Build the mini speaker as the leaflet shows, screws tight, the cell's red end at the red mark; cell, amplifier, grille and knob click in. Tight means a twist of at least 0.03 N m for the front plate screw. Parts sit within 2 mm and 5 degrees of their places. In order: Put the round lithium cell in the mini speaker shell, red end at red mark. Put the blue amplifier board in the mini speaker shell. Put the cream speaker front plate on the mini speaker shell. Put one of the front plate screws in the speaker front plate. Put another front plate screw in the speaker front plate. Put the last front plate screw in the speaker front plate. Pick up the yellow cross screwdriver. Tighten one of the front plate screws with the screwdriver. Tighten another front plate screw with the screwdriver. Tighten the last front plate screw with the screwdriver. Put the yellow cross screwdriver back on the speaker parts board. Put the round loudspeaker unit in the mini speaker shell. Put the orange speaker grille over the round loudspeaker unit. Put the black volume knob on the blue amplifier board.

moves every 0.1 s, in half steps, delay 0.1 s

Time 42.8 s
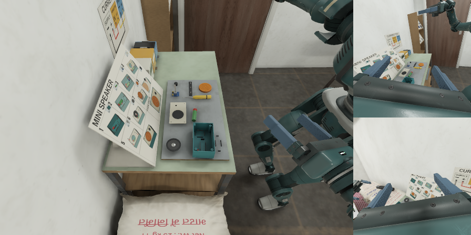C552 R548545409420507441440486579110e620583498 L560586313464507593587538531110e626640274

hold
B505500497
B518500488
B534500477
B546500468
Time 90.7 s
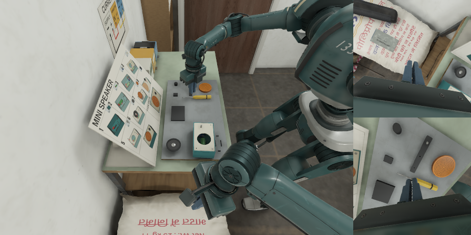C552 R515657404501600500579499561004e564607465 L510635279467594491473500596004e589587240

R498476385500506500500
R500474382500504500500
R500474382498504500500
R498474383498506500500
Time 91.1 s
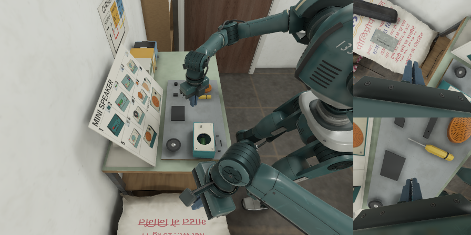C552 R516652379501600500581499558004e555607446 L510635279467594491473500596004e589587240

R498474385500506500500
R500476382500504502500
R500480382500504502500
R498488387498506500500
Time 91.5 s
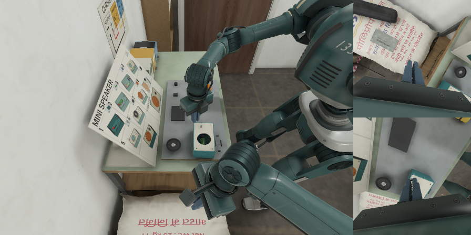C552 R516646351501600501584499555004e550601417 L510635279467594491473500596004e589587240

R499496392
R498506409498504502500
R498514429
R498522456
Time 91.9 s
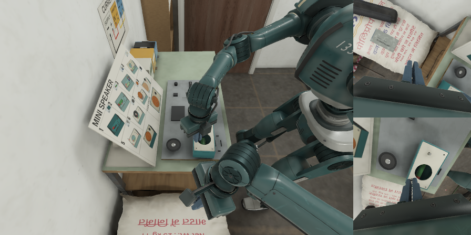C552 R517646333501600500585499552004e553597400 L510635279467594491473500596004e589587240

R498524480
R497518494
R498506498500502500500
R500500500
